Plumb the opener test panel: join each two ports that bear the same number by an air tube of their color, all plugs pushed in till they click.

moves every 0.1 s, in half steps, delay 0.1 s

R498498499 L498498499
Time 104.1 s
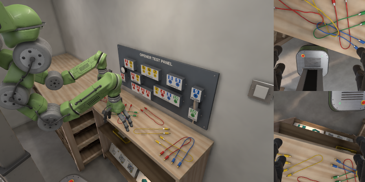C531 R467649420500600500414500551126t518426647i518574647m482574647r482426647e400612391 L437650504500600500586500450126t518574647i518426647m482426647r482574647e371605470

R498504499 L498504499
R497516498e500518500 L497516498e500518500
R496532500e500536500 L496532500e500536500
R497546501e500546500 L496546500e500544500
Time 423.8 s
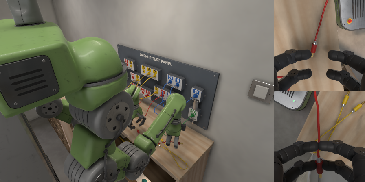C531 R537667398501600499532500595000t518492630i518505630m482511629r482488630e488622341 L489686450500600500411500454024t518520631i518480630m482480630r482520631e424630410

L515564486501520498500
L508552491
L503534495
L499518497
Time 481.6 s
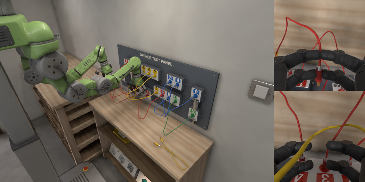C531 R495663514505600503423502563022t519481631i518519630m482518630r482482631e443607452 L442647535518598502434511575000t519506630i518496630m482489629r482511629e371618498

R489446507497460505500
R477448512500468504500
R465452512499480502500
R459456511500492500500
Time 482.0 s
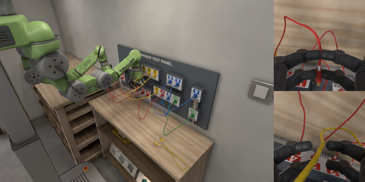C531 R492652516501600502408500540021t519482631i518518630m482518630r482482631e445600454 L442647535517598502434510575000t519506630i518496630m482489629r482511629e371618498

R454464499503502499500
R452470488504508498500
R451476476504514498500
R455480471504518500500
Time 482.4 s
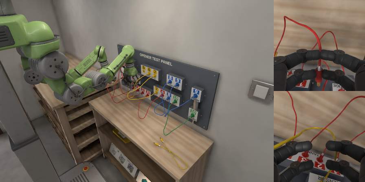C531 R482644516503600504409501542021t519482631i518518630m482518630r482482631e439600452 L442647535518598501434511575000t519506630i518496630m482489629r482511629e371618498

R465486472503514499500
R477492480501510498500
R488496488
R496500495499502502500
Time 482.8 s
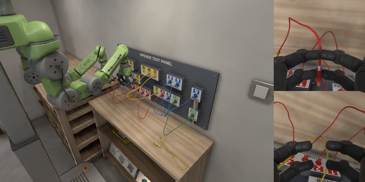C531 R476642511504600506414500551021t519482631i518518630m482518630r482482631e433603446 L442647535518598502434511575000t519506630i518496630m482489629r482511629e371618498

hold
hold
hold
hold
hold
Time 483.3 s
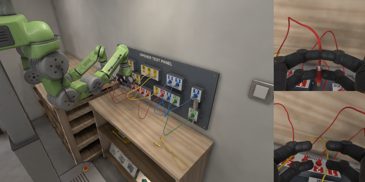C531 R476642511503600506414500551021t519482631i518518630m482518630r482482631e433603445 L442647535518598502434511575000t519506630i518496630m482489629r482511629e371618498

R498498499
hold
hold
hold
R489500487503502499500
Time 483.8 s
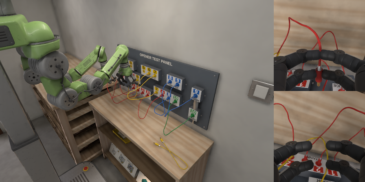C531 R475642511503600506414500551021t519482631i518518630m482518630r482482631e433603445 L442647535518598502434511575000t519506630i518496630m482489629r482511629e371618498

R477504472504504498500
R458512450504506498500
R443522431504508498500
R435538425504508498500
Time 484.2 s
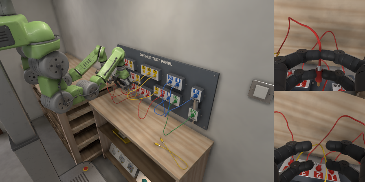C531 R469644503505600508416500554021t519482631i518518630m482518630r482482631e428607439 L442647535518598501434511575000t519506630i518496630m482489629r482511629e371618498

R438554424
R451568422496496502500
R468574421494488503500 L501500498
R493572417492478505500 L508500491
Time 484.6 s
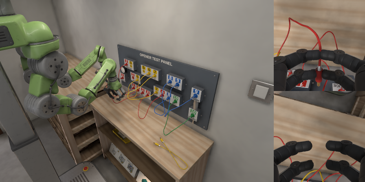C531 R457656487506599509416500554021t519482631i518518630m482518630r482482631e417617421 L442647535518598502434511575000t519506630i518496630m482489629r482511629e371618498

R517566412492468505500 L519500479498500496500
R538554411494460503500 L538504462495498492500
R553544410494454503500 L557506455493498489500
R563536412493450500500 L574508476494498487500
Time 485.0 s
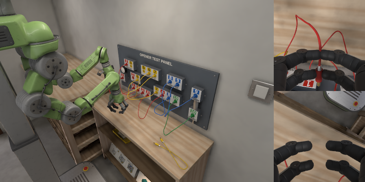C531 R463669468501600505405499531020t519482631i518518630m482518630r482482631e411621410 L449648529521598499434515574000t519506630i518496630m482489629r482511629e373619497

R568530417494450499500 L583512509493498489500
R569524422494452499500 L579510535495498492500
R564518431496454500500 L569506548
R548512450497466498500 L547502539
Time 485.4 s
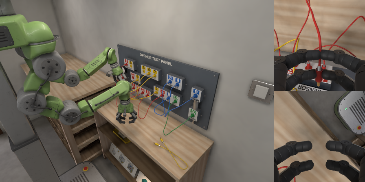C531 R477676450499600502400499495020t519482631i518518630m482518630r482482631e411620409 L466650532526596496434521572000t519506630i518496630m482489629r482511629e383618501

R529506466497478498500 L526500527
R512500484 L507498511
hold
R498498499499500497500
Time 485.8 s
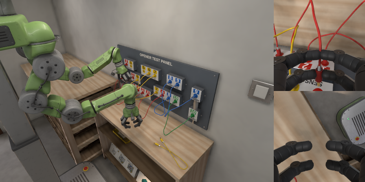C531 R483678444499600500402499481020t519482631i518518630m482518630r482482631e414620410 L472651536527596496434522572000t519506630i518496630m482489629r482511629e389615506

hold
hold
hold
hold
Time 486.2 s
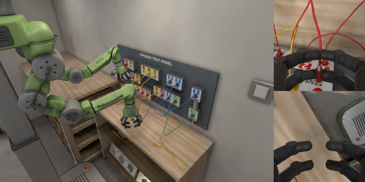C531 R483678444500600500402500480020t519482631i518518630m482518630r482482631e414620410 L472651536527596496434522572000t519506630i518496630m482489629r482511629e389615505

L498498499
R497498501
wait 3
L508498510
L518496517498502499500
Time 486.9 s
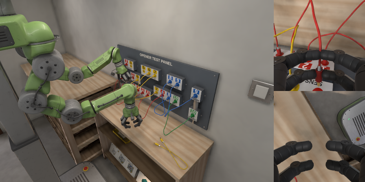C531 R483678444500600500402500481020t519482631i518518630m482518630r482482631e414620410 L472651536527596496434522572000t519506630i518496630m482489629r482511629e389615505

L519496518
L516496516
L512498512
L508496510
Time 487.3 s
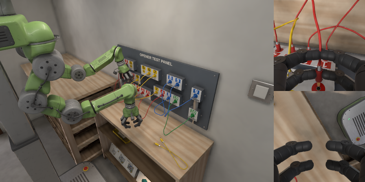C531 R483678444500600500402500481020t519482631i518518630m482518630r482482631e414620410 L476651540527596495435523573000t519506630i518496630m482489629r482511629e393612508

L503498506
L503496506
L503492506
L503488506
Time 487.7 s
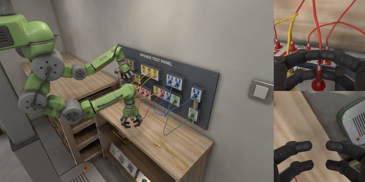C531 R483677444500600500402500481020t519482631i518518630m482518630r482482631e414620410 L477650541527596495435523573000t519506630i518496630m482489629r482511629e395610509

L504484509
L505482512m500515492
hold
L503490506503500499500m500515491r500485491
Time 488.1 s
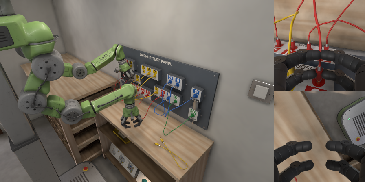C531 R483678444500600500402500481020t519482631i518518630m482518630r482482631e414620410 L478648542527596494435523573000t519506630i518496630m482488630r482512630e396609510

L502494504
L502498504
L502500504
hold
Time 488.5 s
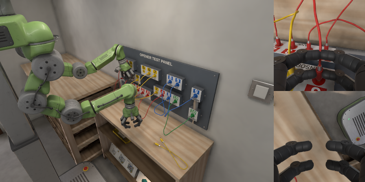C531 R483677444500600500402500481020t519482631i518518630m482518630r482482631e414620410 L478648543527596495435522573000t519506630i518496630m482489631r482512630e396609510

hold
L502498501500498500500t500488492i500519487m500519488r500481488
L500500500499496502500t500481485i500528476m500528477r500472478
L500500500t499477480i500532468m500533470r500467470
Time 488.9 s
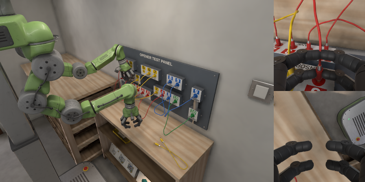C531 R483678444500600500402500481020t519482631i518518630m482518630r482482631e414620410 L478649542527596495435522572000t519506630i518496630m482489631r482512630e396609510

L502498501m500533469
L504496505
L508494510500500500500t501478481
L512494512i500532469
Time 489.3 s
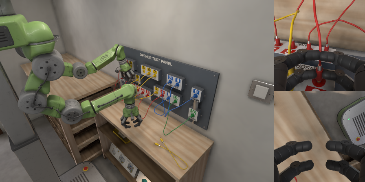C531 R483677444500600500402500481020t519482631i518518630m482518630r482482631e414620410 L478649542526596495433522571000t517505629i518496629m482489630r482512630e396609510

L512492514
L514490515501500498500
L515490518
hold
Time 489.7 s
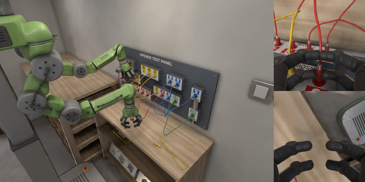C531 R483677444500600500402500481020t519482631i518518630m482518630r482482631e414620410 L479649542526596494433522571000t518505629i518496629m482489630r482512630e398607511

hold
hold
Rt500498500i500502500m500502500r500497500 L501494505i500532469m500532470
L496498500t500486487i500524479m500525479r500473479
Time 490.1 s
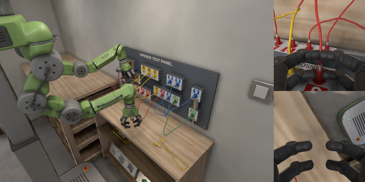C531 R483677444500600500402500481020t519482631i518518630m482518630r482482631e414620410 L480649543526596494433523571000t519505629i518496629m482489630r482512630e398607512

R499500502i500502500r500498500 L494498499t500500497i500504494m500508493r500490493
L494496499t500512502i500488501m500494500r500504500
L487484495t500513503i500484502m500492501r500507501
L475472488t500513503i500483503m500492501r500508501
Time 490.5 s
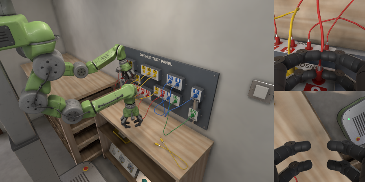C531 R483678444500600500402500481024t519480631i518520630m482520630r482480631e414620410 L479649543526596495433522571000t519508628i518495628m482488630r482512629e397608511

L449464468503500502500i500492501m500495501
L424464448507498504500t500501499i500498500m500499500r500502500
L407482433508494507500t500498500i500502500
R499498497 L399504427507488509500t500498500r500499500
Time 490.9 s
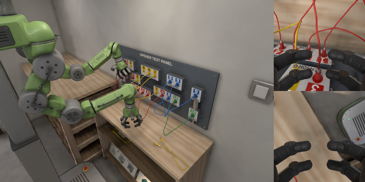C531 R483678444500600500402500481024t519480631i518520630m482520630r482480631e414620410 L469642537526597498433520571024t519520631i518480631m482481631r482519631e390612506

R507500492500496500500 L398522426505480512500i500501500
R516502484500492500500 L398534433504474514500
R534506469500482500500 L399544443503468515500
R553510457500470500500 L402552454500462516500
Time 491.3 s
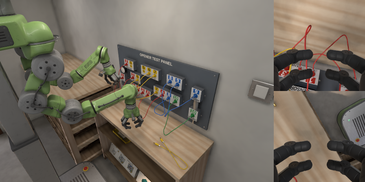C531 R484678443500600500402500478024t519480631i518520630m482520630r482480631e415620411 L450644524521598504424513564020t519518631i518482631m482482631r482518630e372620493

R565512448500462500500 L402562470495454516500
R571512447501458498500 L404568485495448513500
R575514447499456497500 L407570501493446512500
R577516452499456497500 L410572514492446509500e438518480
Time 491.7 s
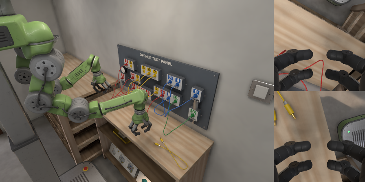C531 R499681432499600500412499453024t519480631i518520630m482520630r482480631e425619412 L427658515508599508406505533020t519518631i518482631m482482631r482518630e355627486

R579516456499458497500 L410568523491444507500
R579518461501460498500 L409564525492444505500
R575518468498470499500 L410556526494448503500
R568516475499480497500 L418548528495452501500
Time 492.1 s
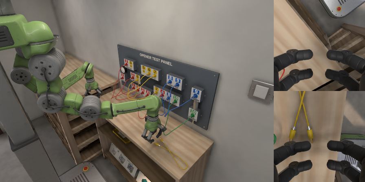C531 R516685422499600501431500428025t519480631i518520630m482520630r482480631e440616412 L407673520500600503400501492020t519518631i518482631m482482631r482518630e342631481

R550512486499490497500 L437536523497464501500
R530508492 L460522513500478500500
R513502498 L478510506500490500500
hold
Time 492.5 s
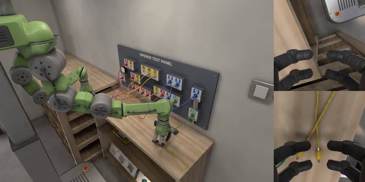C531 R528688418499600500438499421025t519480631i518520630m482520630r482480631e452614411 L394681524500600500406500465020t519518631i518482631m482482631r482518630e336634475

hold
hold
hold
hold
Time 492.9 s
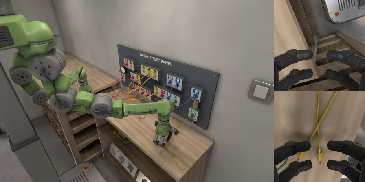C531 R528688418500600500438500422025t519480631i518520630m482520630r482480631e452614412 L393681524500600500407500464020t519518631i518482631m482482631r482518630e336634475

L499498502
hold
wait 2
R495504501t500502499i500499499m500499499r500502499
R492512502500498500500t500505498i500494498m500494498r500507497
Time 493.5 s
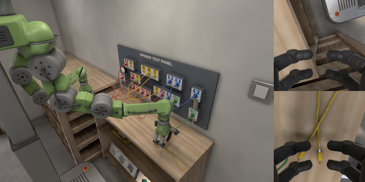C531 R528688418500600500438500422025t519480631i518520630m482520630r482480631e452614412 L393681525500600500407500464020t519518631i518482631m482482631r482518630e336634475

R486526504t500502499i500498499m500498499r500502499
R483536506500498500500t500504499i500494498m500494498r500506498
R484542507t500498502i500502502m500502502r500498502
R490540506i500502502m500502502
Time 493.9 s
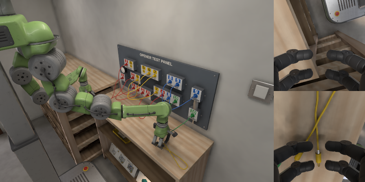C531 R526694419499600500439499421018t519483629i518517629m482516629r482484629e451616412 L393681525500600500407500464020t519518631i518482631m482482631r482518630e336634475

R492532502t500498501
R496520500
R497508498
R494504494 L498500499
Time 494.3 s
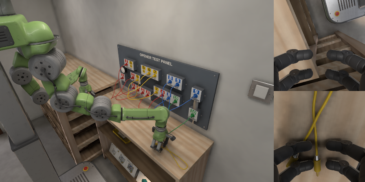C531 R525701420499600500439499421020t519482631i518518631m482518631r482482631e451618412 L393681525500600500407500464020t519518631i518482631m482482631r482518630e336634475

R492502493
R492502493
R494502494
hold
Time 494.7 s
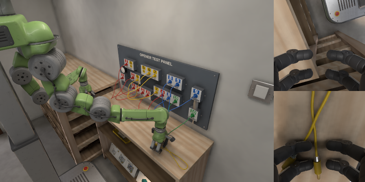C531 R524702419500600500439500421021t519481630i518518631m482518631r482482631e450619412 L393681525500600500407500464020t519518631i518482631m482482631r482518630e336634475

hold
R497500498500500500500
Rt500504500i500497500m500497500r500503500
R498502499500498500500t500506500i500495500m500495500r500505500
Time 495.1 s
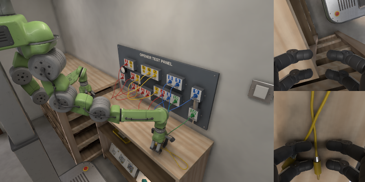C531 R524702419500600500439500421021t519481630i518518631m482518631r482482631e449619411 L393681525500600500407500464020t519518631i518482631m482482631r482518630e336634475

R499500497500494500500t500506500i500495500m500495500r500505500
Ri500495500m500495500r500505500
R498502499t500503500i500495500m500495500r500505500
Rt500503500i500495500m500499500r500501500
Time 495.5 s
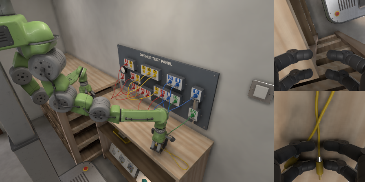C531 R524702418500600500441500419011t519487630i518513631m482514631r482486631e449619411 L393681525500600500407500464020t519518631i518482631m482482631r482518630e336634475

Ri500495500
Rt500504500i500495500m500500499r500499499
Rt500504500i500495499
Rt500504500i500495500
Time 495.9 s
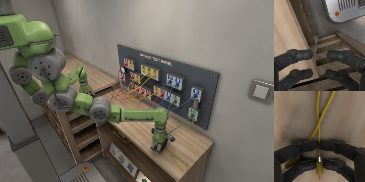C531 R524702419500600500441500419002t519489630i518508631m482513631r482487631e450619411 L393681525500600500407500464020t519518631i518482631m482482631r482518630e336634475

Rt500504500i500495500
Rt500499500i500494500
Rt500502498i500496497m500497498r500503498
Rt500506495i500490493m500490495r500510495
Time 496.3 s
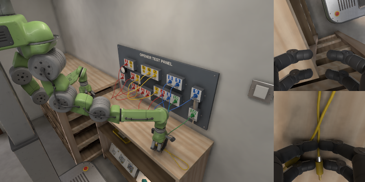C531 R524701419501600500441500419000t519491632i518506632m482513631r482486631e450619411 L393681525500600500407500464020t519518631i518482631m482482631r482518630e336634475

Rt500511493i500486489m500485492r500515492
Rt500511493i500484489m500485492r500515492
hold
hold
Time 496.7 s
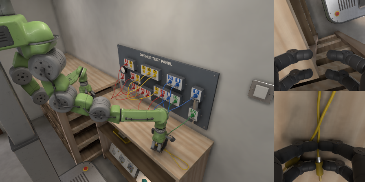C531 R524702419500600500441500419000t519491630i518505631m482511629r482488629e450619411 L393681525500600500407500464020t519518631i518482631m482482631r482518630e336634475

hold
R493486500
R485470503
R469446514
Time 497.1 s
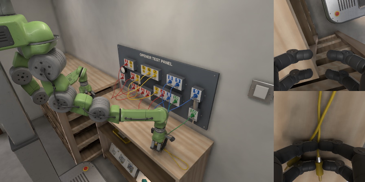C531 R523700419500600500441500419000t519491630i518505631m482511629r482488629e449619411 L393681525500600500407500464020t519518631i518482631m482482631r482518630e336634475

R448430530
R428432548
R413444565
R409458579
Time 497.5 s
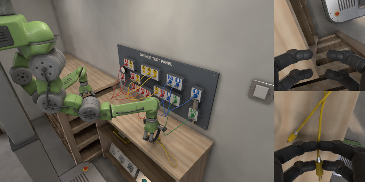C531 R511687426501600500441500419000t519491630i518505631m482511629r482488629e437619412 L393681524500600500407500464020t519518631i518482631m482482631r482518630e336634475

R411468584
R411478587
R409486591
R411488592
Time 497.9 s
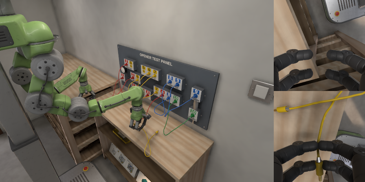C531 R492681445501600499441500419000t519491630i518505631m482511629r482488629e422619413 L393681525500600500407500464020t519518631i518482631m482482631r482518630e336634475

R413486593
R415482594
R415478594
R417470593
